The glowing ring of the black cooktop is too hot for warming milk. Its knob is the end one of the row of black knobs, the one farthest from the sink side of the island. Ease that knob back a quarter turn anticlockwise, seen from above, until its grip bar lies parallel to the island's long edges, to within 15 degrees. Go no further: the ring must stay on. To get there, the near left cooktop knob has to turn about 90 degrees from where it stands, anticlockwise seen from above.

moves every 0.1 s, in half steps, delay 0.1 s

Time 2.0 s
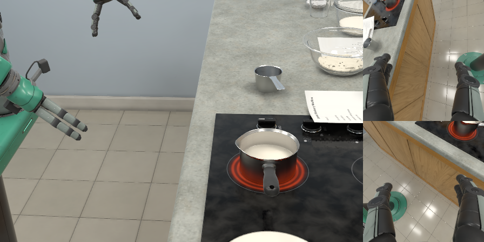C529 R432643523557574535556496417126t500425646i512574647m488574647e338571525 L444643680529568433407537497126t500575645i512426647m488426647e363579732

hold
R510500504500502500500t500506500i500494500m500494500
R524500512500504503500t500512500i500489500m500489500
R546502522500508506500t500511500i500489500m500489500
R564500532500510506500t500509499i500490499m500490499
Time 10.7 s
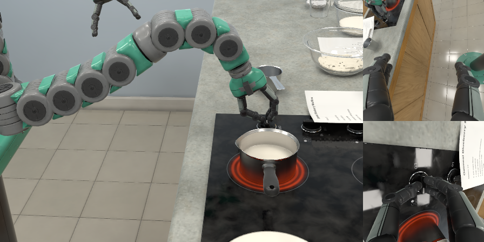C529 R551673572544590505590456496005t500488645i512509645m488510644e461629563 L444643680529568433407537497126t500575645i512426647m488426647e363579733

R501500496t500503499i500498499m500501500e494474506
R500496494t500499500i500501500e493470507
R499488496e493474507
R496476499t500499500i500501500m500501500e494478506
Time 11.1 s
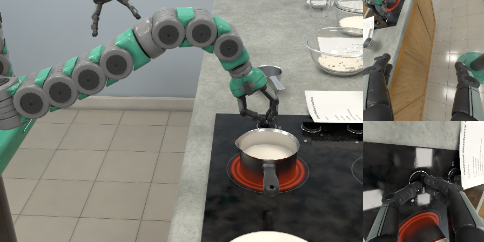C529 R551673572543590504590457496006t500487645i512509645m488511644e460625564 L444643680529568433407537497126t500575645i512426647m488426647e363579732

R489466500t500499499i500502500m500502500e493476504
R477454498t500495500i500508501m500507501e480458500 L500500500
R467442499t500489500i500514501m500514502e469442498
R458440501500504500500t500484501i500518501m500519502e457434495
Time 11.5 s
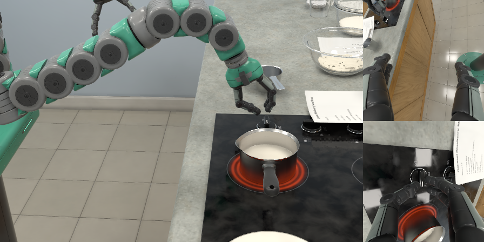C529 R548665571544590504590457496014t500483645i512514646m488515645e457619565 L444643680529568433407537497126t500575645i512426647m488426647e363579732

R452446504501508501500t500482501i500520501m500521502
R448456502500510503500t500481500i500520500m500521501
R445458502500510503500t500486500i500515500
R441462501500510500500m500507500
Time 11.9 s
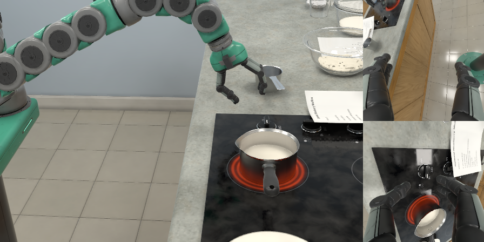C529 R538654571544590501590456491059t500462646i512536647m488539647e446603566 L444643680529568433407537497126t500575645i512426647m488426647e363579733

R438470501501510501500m500501500
R432470501500512503500i500502500
R421474501500514503500
R412472501499514501500
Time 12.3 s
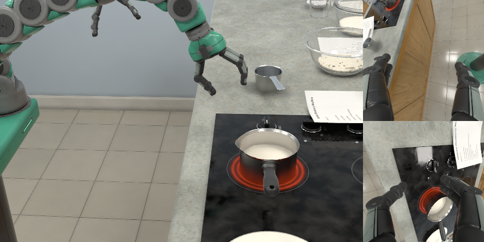C529 R526648571544590499589457484069t500456646i512542647m488543647e432587572 L444643680529568433407537497126t500575645i512426647m488426647e363579732

R411476503499514501500
R418482501497514503500
R435486501500512503500
R452492504500508503500
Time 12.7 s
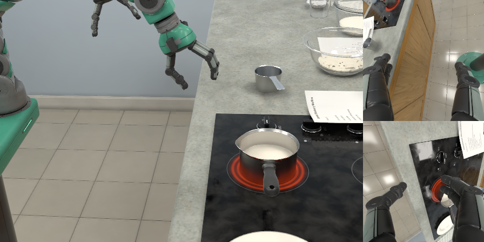C529 R506643571544589494586456475069t500456646i512543647m488543647e414576580 L444643680529568433407537497126t500575645i512426647m488426647e363579733

R476498502
R492498500
hold
hold
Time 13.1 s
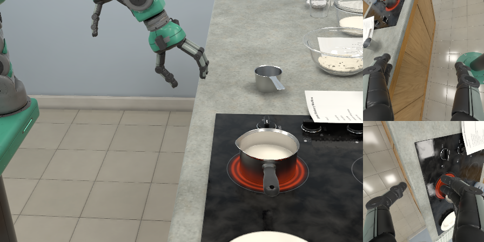C529 R501642572543590493586456473069t500456646i512543647m488543647e408573583 L444643680529568433407537497126t500575645i512426647m488426647e363579732

hold
hold
hold
hold
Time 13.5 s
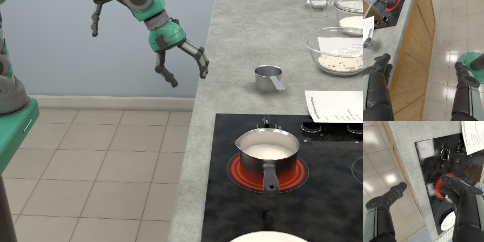C529 R502642572543590493586457473069t500456646i512543647m488543647e409573583 L444643680529568433407537497126t500575645i512426647m488426647e363579732

hold
hold
hold
hold
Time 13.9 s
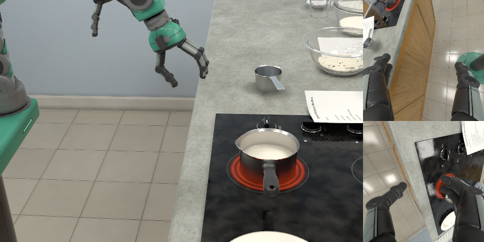C529 R502642572543590493586457473069t500456646i512543647m488543647e409573583 L444643680529568433407537497126t500575645i512426647m488426647e363579732

done
